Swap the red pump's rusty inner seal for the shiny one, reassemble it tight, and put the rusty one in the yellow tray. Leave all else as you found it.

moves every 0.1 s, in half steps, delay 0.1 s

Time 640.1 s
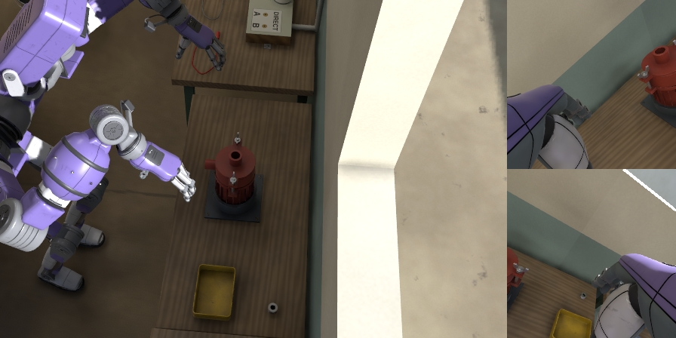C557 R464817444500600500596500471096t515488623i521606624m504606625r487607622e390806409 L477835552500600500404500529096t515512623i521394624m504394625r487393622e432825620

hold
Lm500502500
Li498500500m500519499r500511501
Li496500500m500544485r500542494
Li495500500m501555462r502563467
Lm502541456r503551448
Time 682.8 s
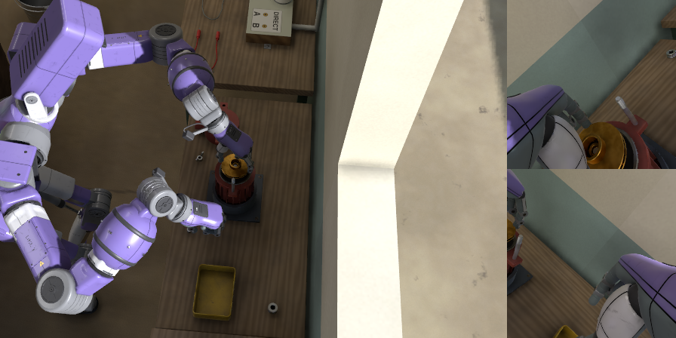C557 R487851432500600500599500510028t515517624i516576626m506543574r490540566e412835383 L504866488500600500408500538046t515496624i515412626m506457572r490460563e454835566

Lm500500497
L500502500500496500500m500500497r500500497
L500498500500484500500t502469496m500500497r500499497
L500496500500470500500
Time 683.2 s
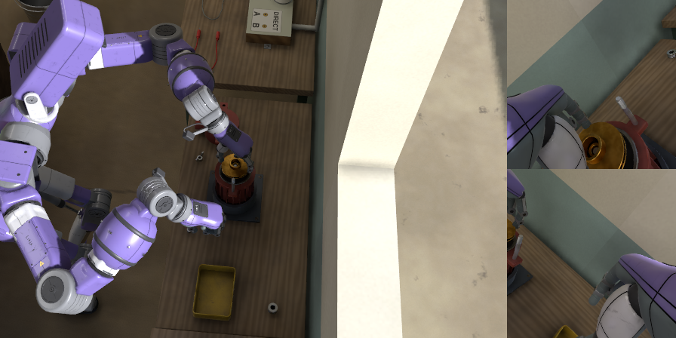C557 R487851432500600500599500510028t515517624i516576626m506543574r490540566e412835383 L504866488500600500407500537046t515495624i515412625m506456568r490460560e454835566

L500494500500464500500m500500497r500499498
L500490500500466500500
L500480500500478500500i502529497m500500497r500499498
R501500502 L500468500
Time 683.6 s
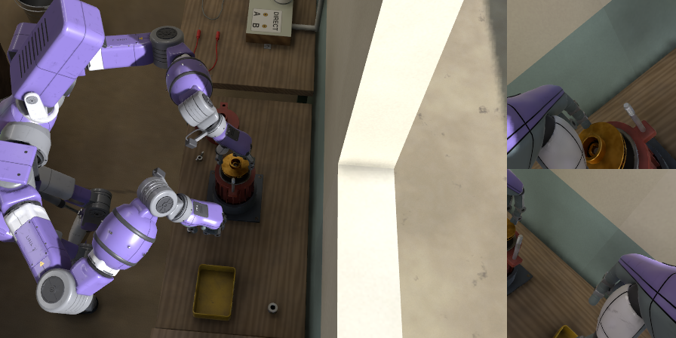C557 R487851432500600500599500510028t515517624i516576626m506543574r490540566e412835383 L504865488500600500401500515046t515495624i515412625m506456565r490458557e456834562

R506500521500502500500 L500450500t501471497i502528497m500499499r500499499
R513500541500504500500 L498436506
R520500567498506499500 L496434532501502498500
R523498582498508499500 L492448562500504500500e488476553
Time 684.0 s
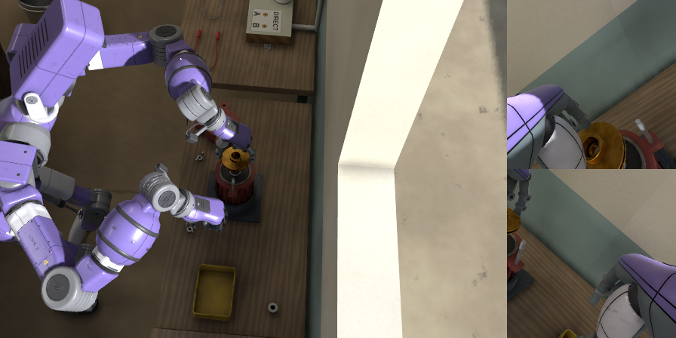C557 R488851436500600500600500509028t515517624i516576626m506543574r490540566e416835386 L504855489500600500401500511046t515495624i515412626m506456563r490457556e456829560

R527498592500508500500e566492558 L489470586500506500500e480490580
R527496596500508500500e564486563 L487490598500508500500e470504591
R528494594500508500500e563486569 L487500598500508500500e462512591
R527500596500508500500e559490574 L485506598500506500500e456516589
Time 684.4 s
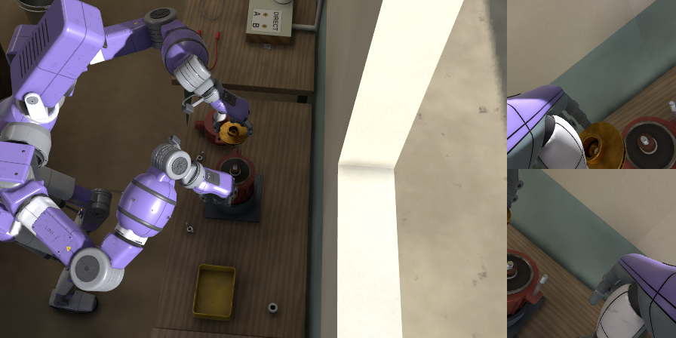C557 R494850455500600500600500503028t515517624i516576626m506543574r490540566e430833398 L501848505501600500401501515046t515495624i515412626m506455563r490457556e451827575

R527498596501508498500 L486506600500506500500e451514587
R527498596501510498500 L486506600499508502500
R527512590500510500500 L485504598501508502500
R524526580500506500500 L486502596500506500500
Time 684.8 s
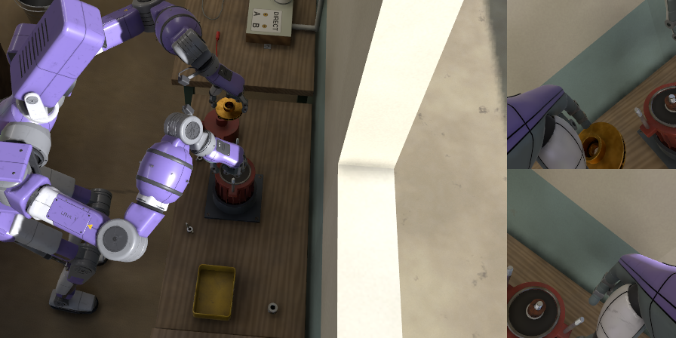C557 R500850476500600500600500496028t515517624i516576626m506543574r490540566e442831415 L498850527500600500402501520046t515495624i515412626m506455563r490457556e441830594

R515544555500504500500 L488502582500504500500
R508552528501502498500 L490504566500504500500
R504546507 L495500536t502470497i503529497m500499499
R500534500 L498500512
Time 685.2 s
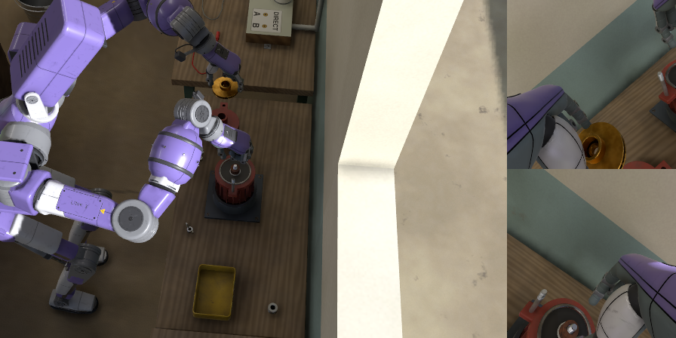C557 R503858488499600500600501493028t515517624i516576626m506543574r490540566e446834426 L496851545501600499403501524046t515495624i515412626m506455563r490457556e430832606

R498518499
hold
hold
hold
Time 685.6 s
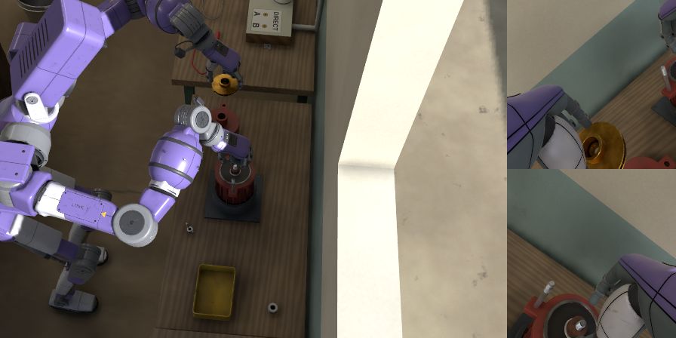C557 R503863488500600500600500493028t515517624i516576626m506543574r490540566e446837425 L495851546500600500403501524047t515495625i516412626m506454562r490457556e429832607

R501518498t500506500i500493500e498500493
R501536498t500511500i500488500e496512493
R501538498t500512500i500487500 Lt503469496i501530496
R501530498t500509500i500493499
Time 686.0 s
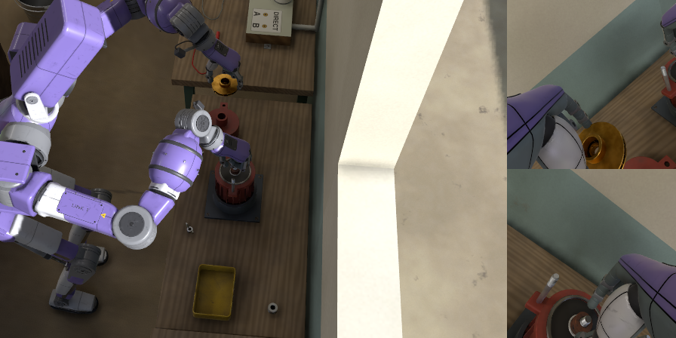C557 R503868488500600500600500493016t516524624i516568626m506543574r490540566e445838425 L495851546501600500403501524047t515495625i516412626m506454562r490457556e429832607

R501516498t500503500
Rt500503499i501493498
Rt500509497i501487497m500500498r500501498
Rt501516495i503481494m500500497r500500497
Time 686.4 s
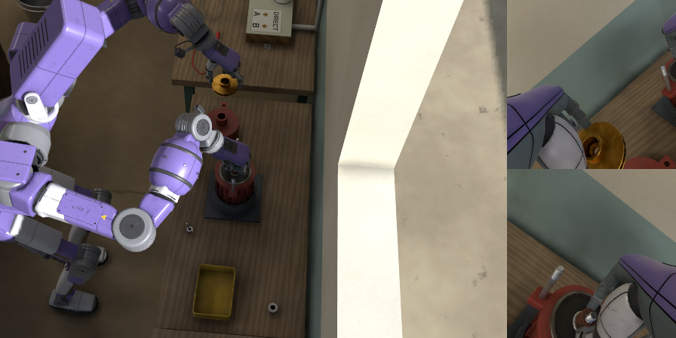C557 R504870488500600500600500493012t516527625i516564625m506543574r490540566e445840424 L495851546500600500403501524047t516495625i515412626m506454562r490457556e429832607

Rm500500497r500500497
Rt501517495i503482494m500500497r500500497
Ri502482494m500500497r500500497 Lt501470497i502529497
Rm500500497r500500497
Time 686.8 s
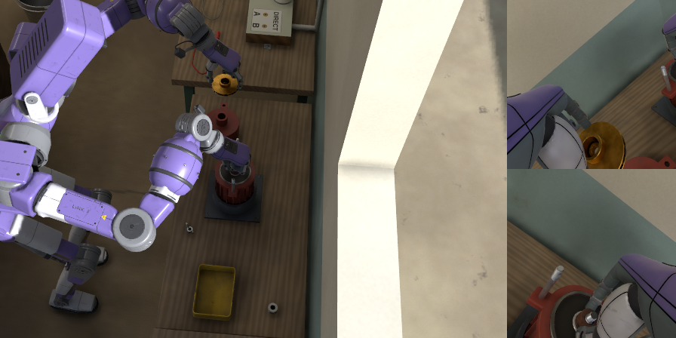C557 R504870488500600500600500493010t516528624i517563625m506544570r490540562e445840424 L495851546500600500403501524047t516495625i515412626m506454562r490457556e429832607

Rm500500497r500501497
R498498499
R498482499m500500497r500501498
R496462499
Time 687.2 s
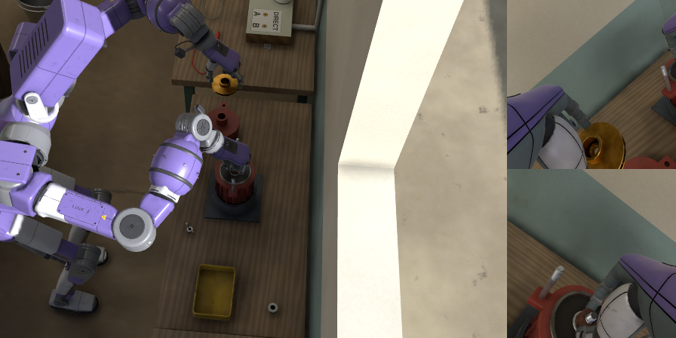C557 R504870488500600500600500493010t516529624i516563626m506544567r490541558e445840424 L495851546500600500403501524047t516495625i514412625m506454562r490457556e429832607

R485440495m500500497r500501498
R465432491500498500500
R430450483500492500500t500514496i502480493m500501498r500501499e488478465
R406482474500488500500i502482494r500501499e476496442
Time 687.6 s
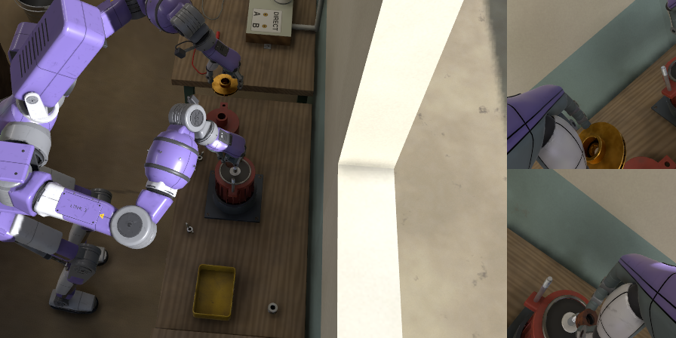C557 R499858487500600500600500494009t516529624i516564626m506544564r490542556e445836423 L495851546500600500403501524047t516495625i514412625m506454562r490457556e429832607

R394506470499488502500e470510439
R395520473499488502500t501514496i503483495e467504438 Lt500469496i503530496
R413550478499490502500t501513496i503484495e466508446
R438580483499494502500e469530457
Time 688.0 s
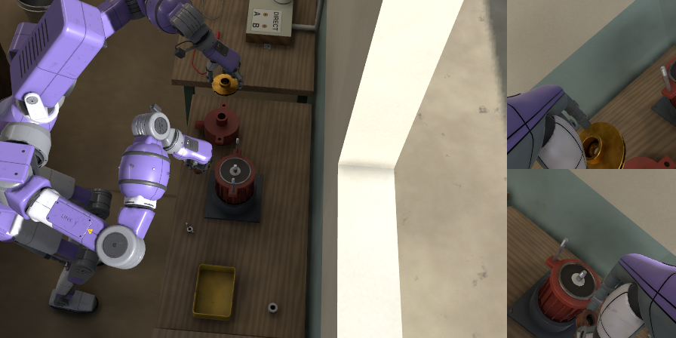C557 R477860481501600500600499503010t515528624i515563626m506545563r490543556e439836411 L495851546500600500403501524047t515495625i515412625m506454562r490457556e429832607

R465602491499496502500t501512496i502485495e475548472
R486610498t501512497i502486496
R496612499t501514496
R498610499t501516496i502484495
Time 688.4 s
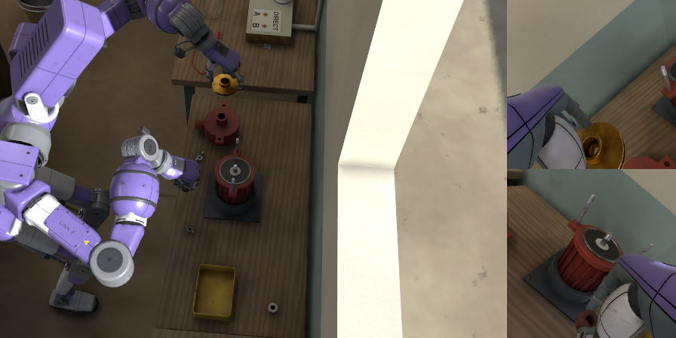C557 R471882479500600499600500505011t515528624i516563626m506545563r490543556e434845404 L495851546500600500403501524047t514495624i515412626m506454562r490457556e429832607

R500598500i502483494
R500584500i502484495 Lt503469496
R500560500t502514496i502485495
R498542499
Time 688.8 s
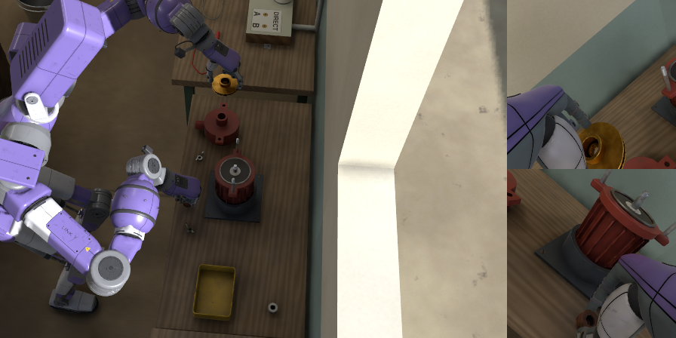C557 R470902479500600499600500505011t515528624i516563626m506545563r490543556e429857404 L495851546501600500403501524047t514495625i515412626m506454562r490457556e429832607

R500518500t502512497i502487496
Rt501512497i502487496
hold
R500502500
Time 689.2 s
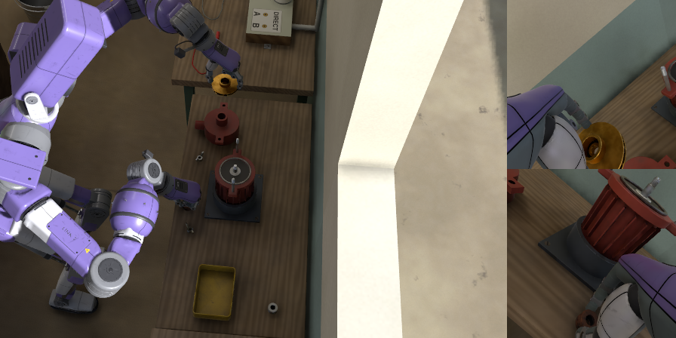C557 R470906479500600500600500505011t516527624i516562626m506545563r490543556e428859404 L495851546501600500403501524047t515495625i515412626m506454562r490457556e429832607

Rt501510498i501490497 Lt502470497i502529497
R500500500t500503499i500497499
Rt500499500i500501500
Rt500499500i500501500
Rt500498500i500502500
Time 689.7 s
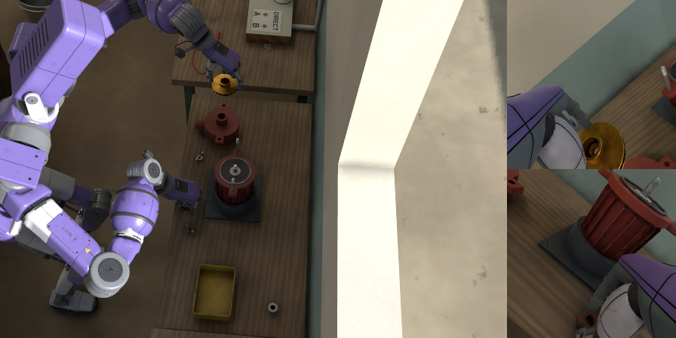C557 R470906479500600500600500505013t515526624i515564626m506545563r490543556e428859404 L495851546500600500403501524047t515495625i515412626m506454562r490457556e429832607

Rt500498500i500502500 Lt503469496i502530496
R500494500t500495500i500507500m500500502r500499502
R500476500t500490500i500511500r500499505
R504454495t500493500m500498507r500497506
R518440476t500497500m500498508r500498506
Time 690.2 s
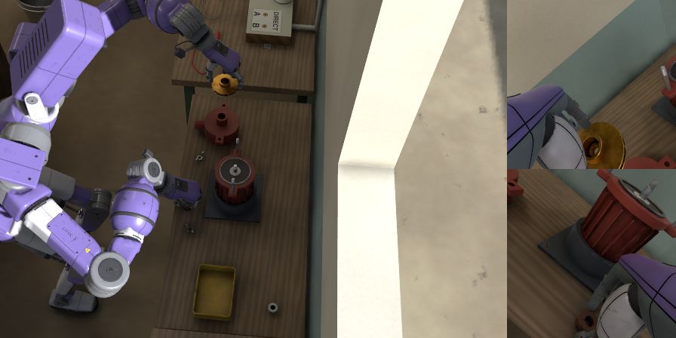C557 R470904479500600500600500505022t515521624i515571626m506545564r490542558e428859404 L495851546500600500403501524047t516495625i515412625m506454562r490457556e429832607

R537440455m500499507r500499505
R554460431500504500500m500501505r500500504
R565484417500506500500e469472457
R565496415e469478464 Lt501470497i503529497
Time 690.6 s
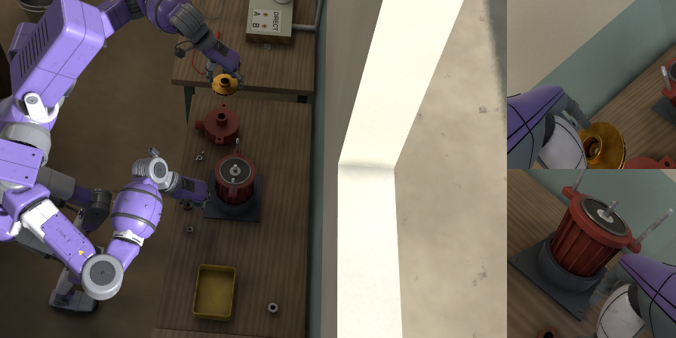C557 R478893470500600499600500504027t515517624i515576626m506543573r490540565e426852398 L495851546501600500403501524047t516495625i515412625m506454562r490457556e429832607

R568498414500504500500e473484471
R565500415500506500500e478488477
R568500414e484488483
R568500414501504498500
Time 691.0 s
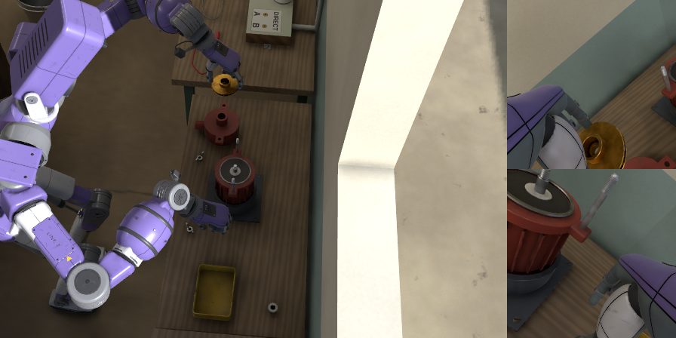C557 R492892452499600500600501501027t515518624i515576626m506544574r490540566e421848392 L495851546501600500403501524047t516495625i516412626m506454562r490457556e429832607

R565500415501504498500
R565500415501504498500
R568500414501504498500
R568500412500504500500
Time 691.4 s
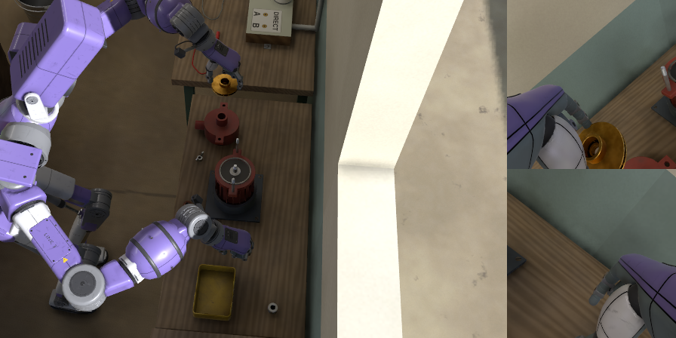C557 R507892433500600500600500498027t515518624i515576626m506544574r490540566e420847391 L495851546501600500403501524047t515495625i516412626m506454562r490457556e429832607

R565500415498504499500
R567500416498506499500
R567504418499506498500
R557514428
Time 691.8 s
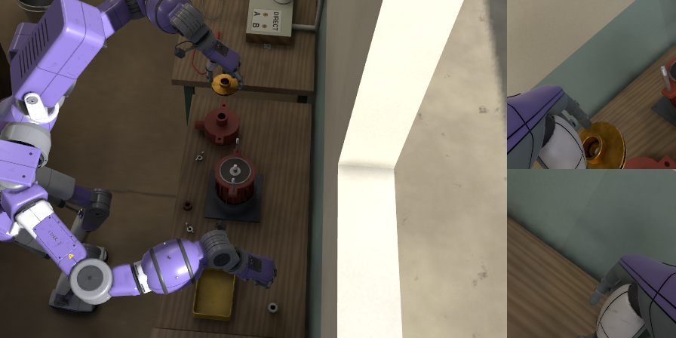C557 R521892414499600500600501495027t515518624i515576626m506544574r490540566e425846395 L495851546501600500403501524047t515495625i516412626m506454562r490457556e429832607

R544526444
R526532468 Lt502469496i501530496
R509530490
R502518499500502500500
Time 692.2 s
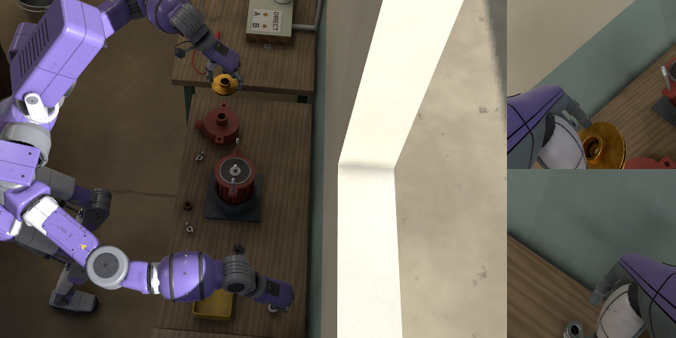C557 R531897402500600500600500493027t515518624i515576626m506544574r490540566e432847403 L495851546501600500403501524047t515495625i516412626m506454562r490457556e429832607

R499506502
hold
hold
R498518501t500503500i500496500e499500498
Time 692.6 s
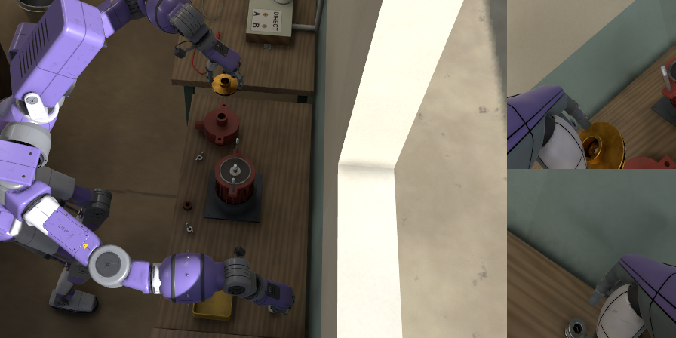C557 R531899402500600500600500493027t515518624i515576626m506544574r490540566e433848404 L495851546500600500403501524047t516495625i514412625m506454562r490457556e429832607

R495532503t500508500i500491500
R493534502t500512500i500487500
R496526501t500511500i500493499
R496516501t500503500i500494499
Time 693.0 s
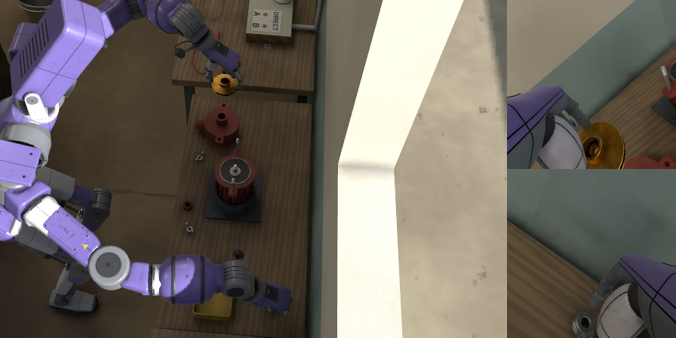C557 R530904402500600500600500493016t515525624i515568626m506544574r490540566e432849403 L495851546500600500403501524047t516495625i514412625m506454562r490457556e429832607

Ri500495499
Rt500506498i501489498m500500498r500500499
Rt501515496i502484496m500500497r500500497
Rt502518495i503484495m500500497
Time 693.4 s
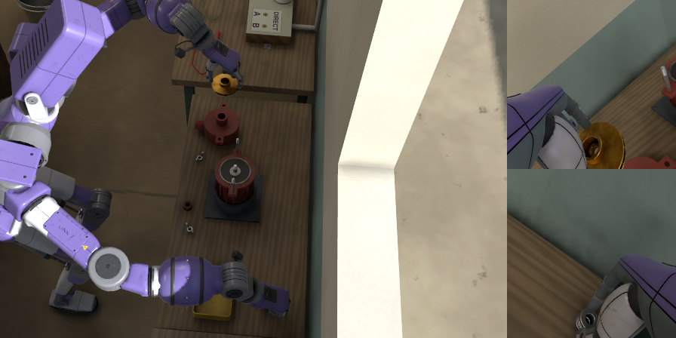C557 R530906402500600500600500493012t515527625i515563625m506544574r490540566e432850403 L495851546501600500403501524047t516495625i514412625m506454562r490457556e429832607

Rt502519495i503483495m500500497r500500497 Lt501470496i503529497
Rm500500497r500500497
Rt501517495m500500497
Rt501515496i502485495m500500497r500500497
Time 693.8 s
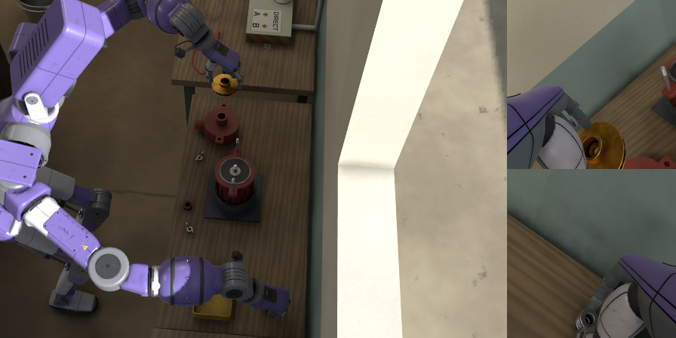C557 R530906402500600500600500493010t515528624i516562626m507544570r490540562e432850403 L495851546501600500403501524047t515495624i515412626m506454562r490457556e429832607

R502496501t501513497i501488496m500500497r500501497
R502476501t501511497i501490497m500500497 Lt501472497i502528497
R500450500t501509497i501491497m500500497r500501498
R499422498t501508498i501492498m500500497r500501498 Li502527497
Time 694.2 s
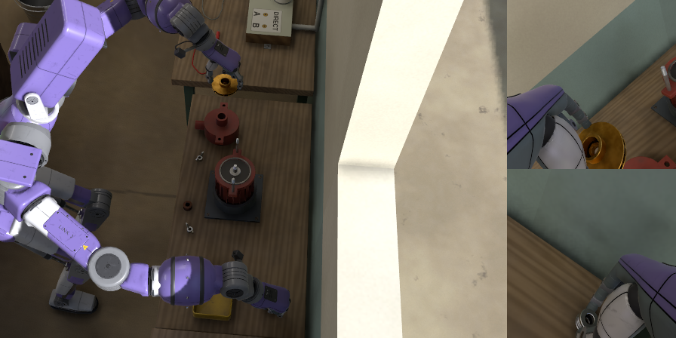C557 R530904403500600500600500493011t515528624i515563626m507544566r490541558e432849403 L495851546500600500403501524047t515495624i515412626m506454562r490457556e429832607

R500402500m500501498 Lt501473497
R500392500t501513497i502489497r500501499
R500390500t501514497i502487496 Li501526498
R499388504e506444502
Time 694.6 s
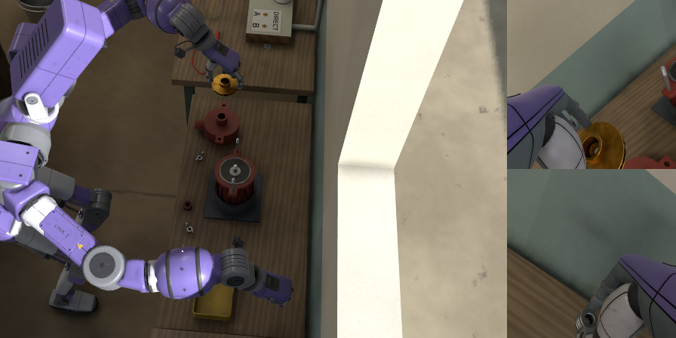C557 R530885402500600500600500492011t515528624i515563626m507545563r490542556e431841401 L495851546500600500403501524047t515495624i516412626m506454562r490457556e429832607

R497388510t501512497e507440504
R494394521t501511497i502488496
R488402538t501510498i502489497 Lt501472497i502528497
R481422563i501490497
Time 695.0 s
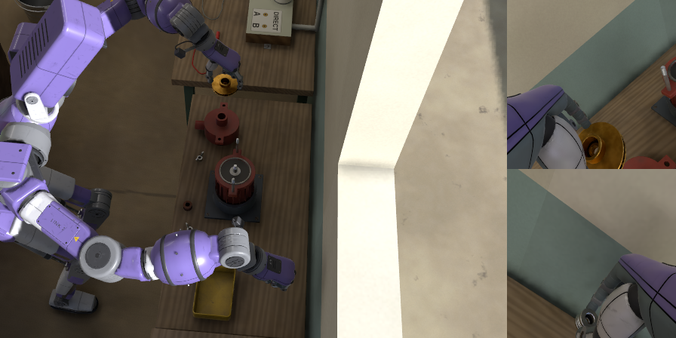C557 R529861404500600500600500492011t515528624i515563626m507545563r490543556e433830401 L495851546500600500403500524047t515495624i515411626m506454562r490457556e429832607

R475448582t500510497
R471474596
R469492601
R468500605t501512497i502489497e503496505
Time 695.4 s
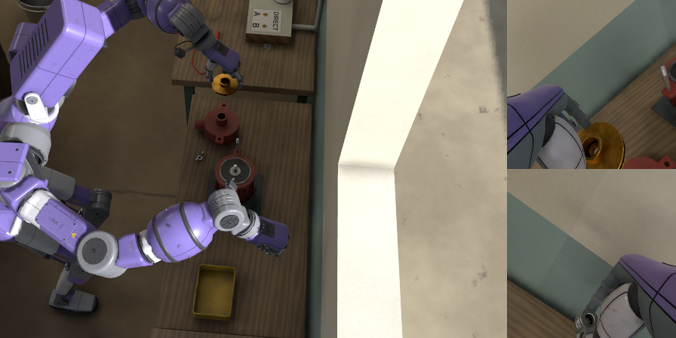C557 R524849421500600500600500492011t515527624i515563626m507545563r490543556e433826401 L495851546500600500403501524047t515495624i515411626m506454562r490457556e429832607

R468502605t501515496i502487496 Le500496500
R468500605t501516496i502486495
R468500605
R468502605t501515496
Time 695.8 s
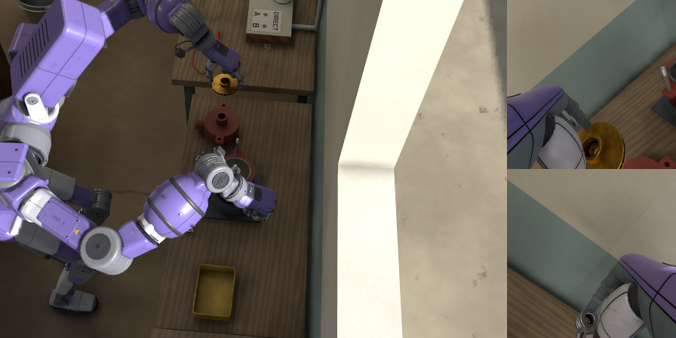C557 R517848444500600500600500492011t515528624i515563626m507545563r490543556e434825404 L495851546501600500403501524047t515495624i515411626m506454562r490457556e429832607

R469500603i502485496
R469500603t502516495i503484495
R468500607
R468508605t501515496e527492556
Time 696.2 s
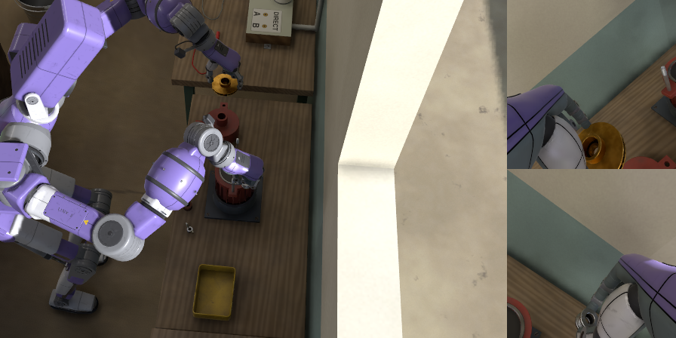C557 R510849467500600500600500492011t515528624i515563626m507545563r490543556e440825413 L495851546500600500403501524047t515495624i515411626m506454562r490457556e429832607

R471522596t501514496i502485495e524498553
R479544569t501513497i502486496e516516536
R489560536e508528515
R496554513t501512497i502487496
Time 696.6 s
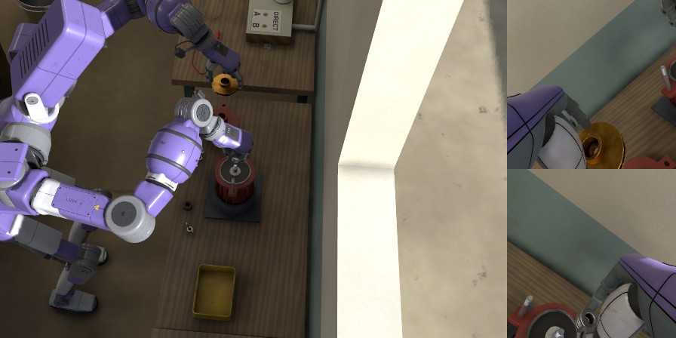C557 R504854486500600500600500492011t515528624i516563626m507545563r490543556e445825423 L495851546500600500403500524047t515495624i515411626m506454562r490457556e429832607

R499540502
R500518500t501511497i501489496
Rt501510498i501489497
Ri501490497
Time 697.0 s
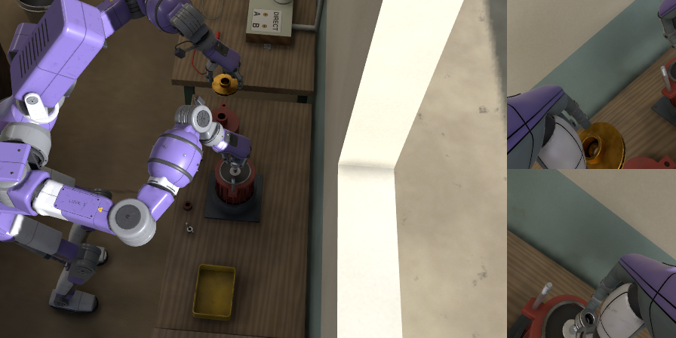C557 R504862488500600500600500492011t515528624i516563626m507545563r490543556e445830423 L495851546500600500403501524047t515495624i515411626m506454562r490457556e428832607

Rt501513496i501487496
Ri501488496
R501502498t501512497
R501504498t501513497i502487496
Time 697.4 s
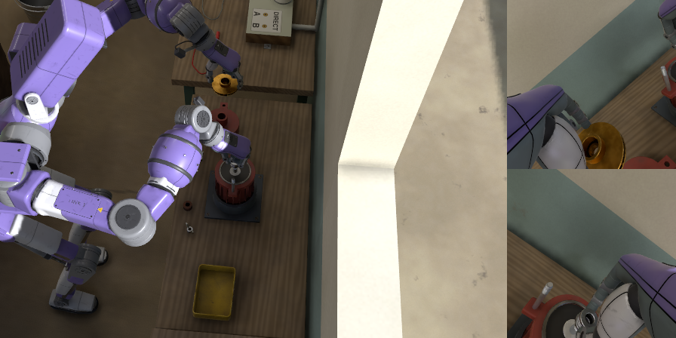C557 R504862488500600500600500493011t515528624i515563626m507545563r490543556e445830423 L495851546500600500403501524047t515495624i515411626m506454562r490457556e428832607

R501506498t501515496i502485495
R500508500t502516495i503484495
R500512500
R500512500t501515496
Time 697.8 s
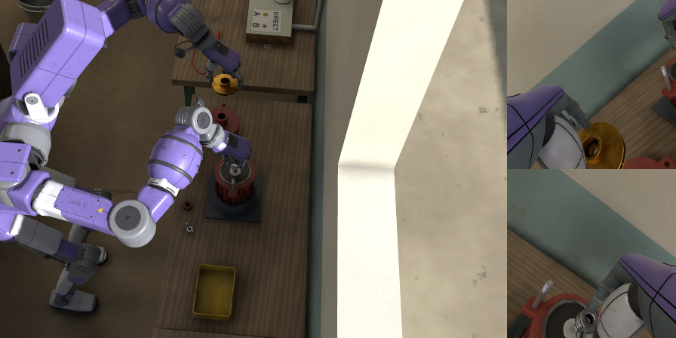C557 R504864488500600500600500493011t516528624i515563626m507545563r490543556e445830423 L495851546500600500403501524047t515495624i515411626m506454562r490457556e428832607

R500510500
R500510500
R498512499
R498512499i501485495
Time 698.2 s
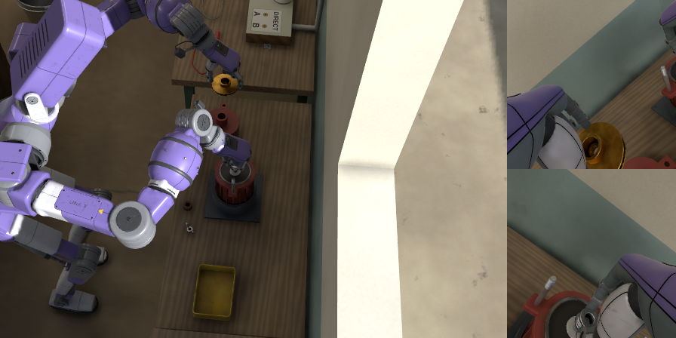C557 R504866488500600500600500493011t516528624i516563626m507545563r490543556e445832423 L495851546500600500403501524047t515495624i515411626m506454562r490457556e428832607

R500510500
R500512500
R500512500
R500510500
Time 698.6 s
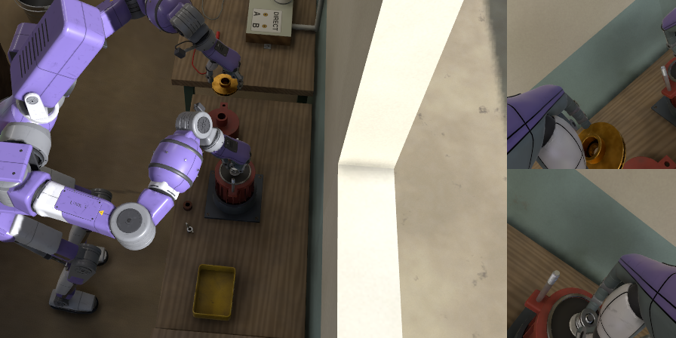C557 R504869488500600500600500492011t516528624i515563626m507545563r490543556e445833423 L495851546500600500403501524047t515495624i515411626m506454562r490457556e428832607

R500510500t501514497i502486496
R500510500
hold
Rt501513496i502487496
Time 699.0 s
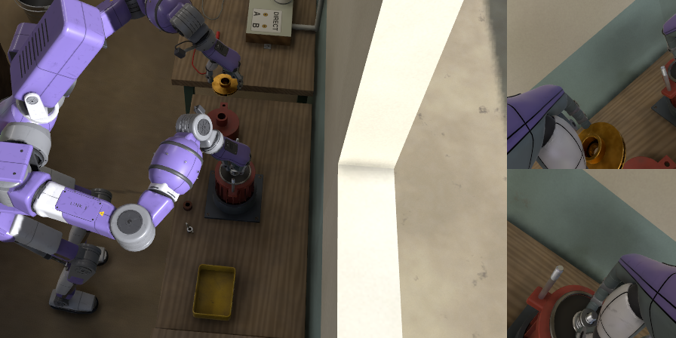C557 R504871488500600500600500493011t515528624i515562626m507545563r490543556e445835423 L495851546500600500403501524047t515495624i515411626m506454562r490457556e428832607

R500500500t501511497i502489497
hold
hold
hold
